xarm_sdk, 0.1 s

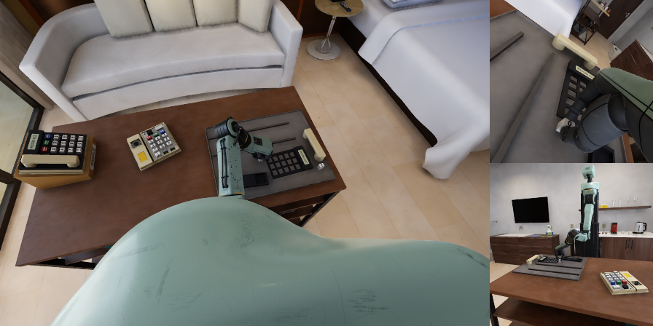R 529 -258 843, -1 -4 -100, -26 -96 5, 1, tips 19 41 148, 22 71 150, 8 53 80, -13 49 72. Base. Head -20 60. Camera 92 -23 1646, 46 -17 -87, -35 -94 0
arm.set_servo_cartesian([529.2, -258.3, 842.7, 177.4, 0.1, -15.0])
arm.set_gripper_position(9)
arm.move_thumb(19.3, 41.5, 148.5)
arm.move_index(21.7, 71.1, 149.9)
arm.move_middle(8.5, 52.5, 80.1)
arm.move_ring(-13.4, 49.2, 71.6)
base.move(0.0, 0.0, 0.0)
head.move(-20.2, 60.4)

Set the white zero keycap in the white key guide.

arm.set_servo_cartesian([532.4, -252.2, 870.1, 177.1, -0.2, -13.0])
arm.set_gripper_position(0)
arm.move_thumb(20.4, 53.8, 144.7)
arm.move_index(23.5, 59.2, 145.9)
arm.move_middle(8.5, 52.5, 76.8)
arm.move_ring(-13.3, 49.7, 70.0)
